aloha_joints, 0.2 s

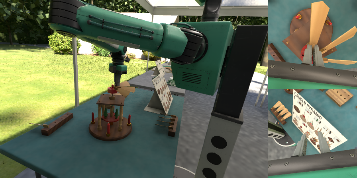R joints 108 109 -92 117 125 -87 -60, 363 -486 427, 20 59 -78, 95 -32 1, 28. L joints 103 50 -112 128 90 -76 -21, 441 200 279, 0 0 -100, -99 13 0, 5. Torso joints 703. Base. Camera -106 807 515, 55 -78 -30, -80 -59 8
[1.803, 0.879, -1.948, 2.240, 1.565, -1.320, -0.364, 0.04, 1.884, 1.909, -1.604, 2.034, 2.188, -1.518, -1.046, 0.26, 0.703, 0.000, 0.000, 0.000]

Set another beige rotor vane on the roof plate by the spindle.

[1.795, 0.880, -1.952, 2.239, 1.553, -1.314, -0.364, 0.00, 1.884, 1.909, -1.604, 2.034, 2.188, -1.518, -1.046, 0.26, 0.703, 0.000, 0.000, 0.000]
